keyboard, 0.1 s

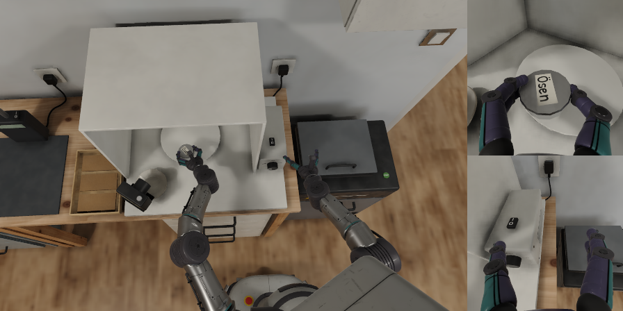R 217 1002 379, -13 50 86, 99 0 15, 83, tips 0 -50 96, 8 49 97, -8 49 97. L -155 1092 429, -48 45 75, 86 5 51, 43, tips 0 29 96, 8 -23 96, -8 -27 97. Camera 2072, 1 93 35, 100 -1 0

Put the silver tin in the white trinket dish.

L> a5 f1 s6 q4 x15
